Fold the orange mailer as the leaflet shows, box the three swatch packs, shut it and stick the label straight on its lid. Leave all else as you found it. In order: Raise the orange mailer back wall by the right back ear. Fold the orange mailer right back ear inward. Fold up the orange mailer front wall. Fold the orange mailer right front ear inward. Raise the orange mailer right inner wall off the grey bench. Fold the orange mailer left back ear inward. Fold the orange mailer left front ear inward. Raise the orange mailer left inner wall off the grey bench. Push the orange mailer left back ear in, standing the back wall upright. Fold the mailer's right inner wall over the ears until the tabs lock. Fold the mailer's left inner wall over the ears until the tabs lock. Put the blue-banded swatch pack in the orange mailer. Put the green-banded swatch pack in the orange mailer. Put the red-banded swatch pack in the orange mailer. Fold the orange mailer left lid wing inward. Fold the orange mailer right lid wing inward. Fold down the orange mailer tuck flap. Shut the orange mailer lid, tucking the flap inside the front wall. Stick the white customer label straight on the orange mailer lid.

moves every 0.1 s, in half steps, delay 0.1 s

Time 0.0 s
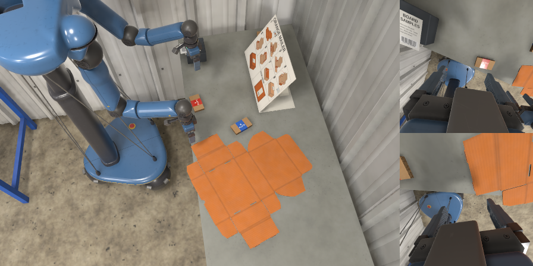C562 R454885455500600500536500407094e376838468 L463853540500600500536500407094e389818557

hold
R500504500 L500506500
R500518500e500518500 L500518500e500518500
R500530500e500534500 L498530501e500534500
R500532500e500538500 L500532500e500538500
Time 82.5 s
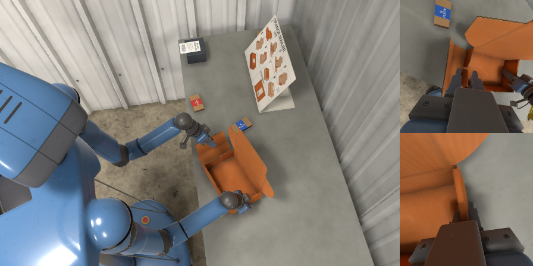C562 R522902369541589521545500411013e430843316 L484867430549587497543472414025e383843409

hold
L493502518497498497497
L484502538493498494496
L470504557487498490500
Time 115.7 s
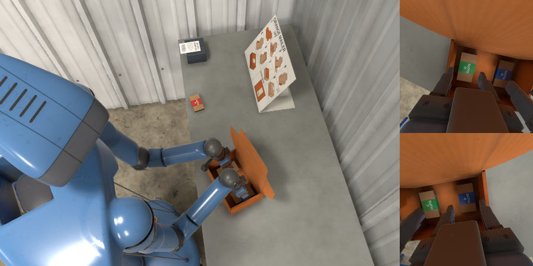C562 R514879378525596513545500411060e441843319 L499880414525596513548499412059e406840404

R480486410505496487500 L465512594499462503500
R479490417506496489500 L465512594499460503507
R484494439505498491500 L463512595498460501500
R492496462 L463512595498462501500
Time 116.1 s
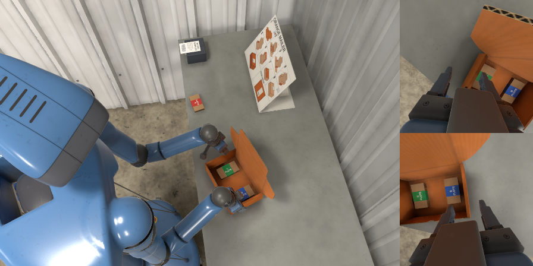C562 R509875360534592518547500412060e427845306 L491880433519597517571499429066e404841408

R497498484499500498500 L466514596498462501500
R500500496 L468514595498460501505
L465512594501460502500
L465510594501462502500
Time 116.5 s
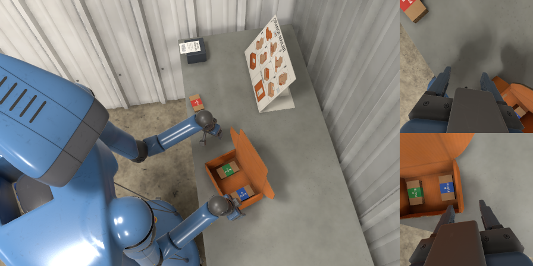C562 R508874355536591519548500412060e422844304 L484883454513597520588498453071e403840413

L465510594498462501500
L465510594498462501504
L465510594498462501500
L465512594498462501500
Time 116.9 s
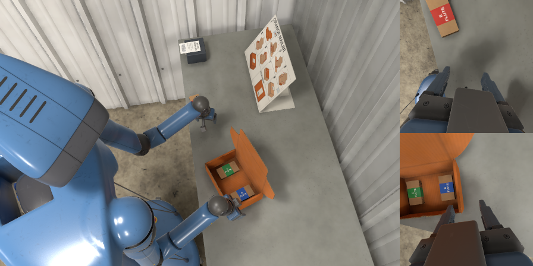C562 R508874355536591519548500412060e422844304 L476886475506597522598498481075e405838420

L465512594501462502500
L465510594501462502504
L467508589498462501500
L469508579498466501500
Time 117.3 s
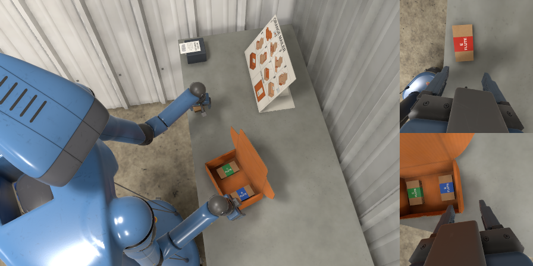C562 R508874355536591519548500412060e422844304 L468889496499598521599499511079e409834431

L478506560500476500500
L486504537500486500500
L492502517500492500500
hold
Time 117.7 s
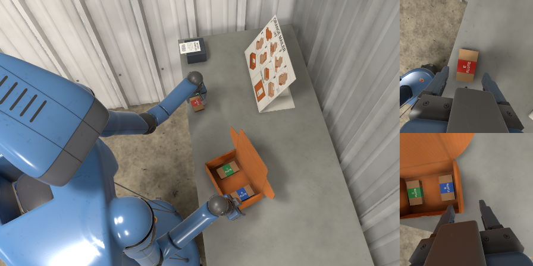C562 R508874355536591519548500412060e422844304 L463890509495598519596500529079e412829440

L500498500
hold
L502502499
L502520499
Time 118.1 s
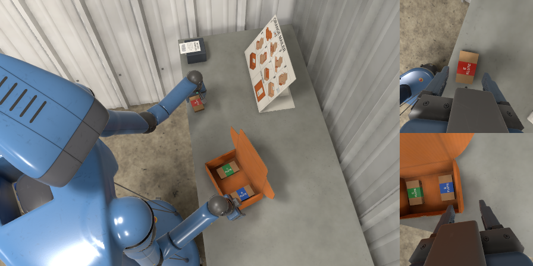C562 R508874355536591519548500412060e422844304 L463890511494598519595500531079e412829440

L504538498501502502500
L504546498
L504546498
L502538499502500499500
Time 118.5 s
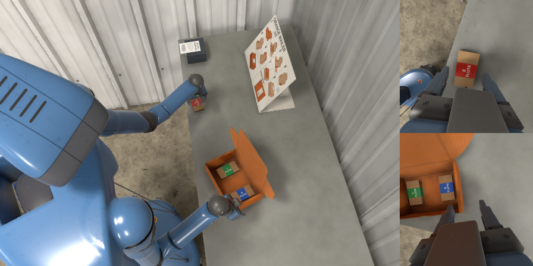C562 R508874355536591519548500412060e422844304 L463897510493598520595500531079e413828441

L500526500
L500512500
hold
hold
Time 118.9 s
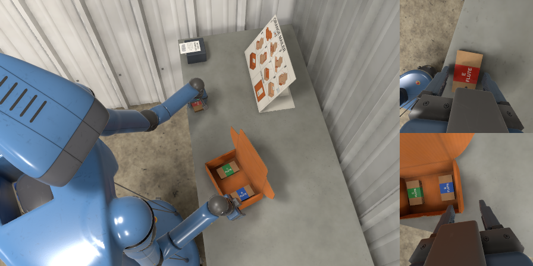C562 R508874355536591519548500412060e422844304 L463904510494598520595500531079e414827442

L499500498500500500471
hold
hold
hold
hold
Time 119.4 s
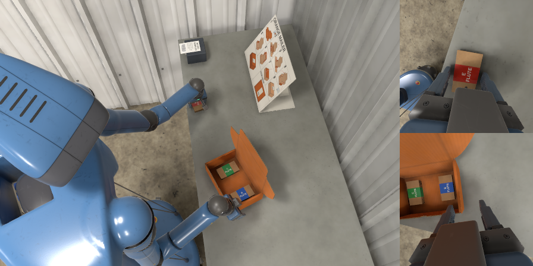C562 R508874355536591519548500412060e422844304 L463904510494598520595500531073e414827442

hold
hold
hold
L500478500
L501456497
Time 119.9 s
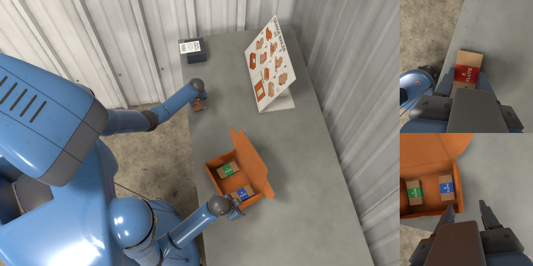C562 R508874355536591519548500412060e422844304 L463904510494598520595500531053e414827442

L506440478500508500500
L510434454498516501500
L516448427498524501500
L521466408500532500500
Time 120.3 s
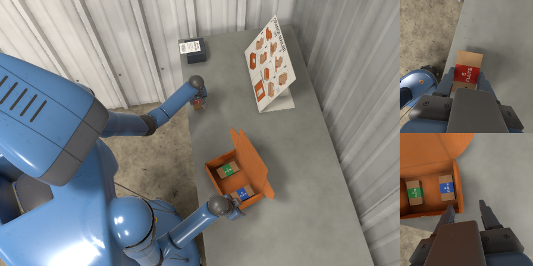C562 R508874355536591519548500412060e422844304 L465892505495598521597500525053e411831437

L521476399500534500500
L523478398498534501500
L523478398499534503500
L524478400500536500500
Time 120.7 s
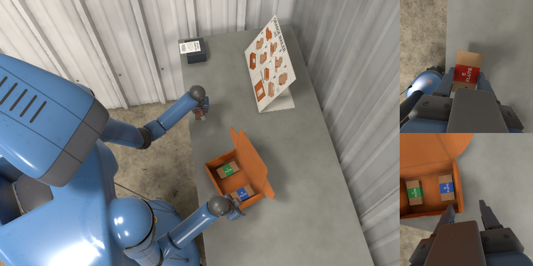C562 R508874355536591519548500412060e422844304 L469885484500598521600500500053e406837424

L524478400500536500500
L523478398498534501500
L526480399498534501500
L530482399498536501500
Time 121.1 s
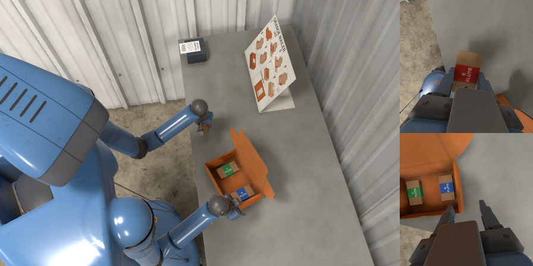C562 R508874355536591519548500412060e422844304 L474881465505598521597500477053e402840415

L535486401498536501500
L541492403500536500500
L545496404500534500500
L548500405497534499500
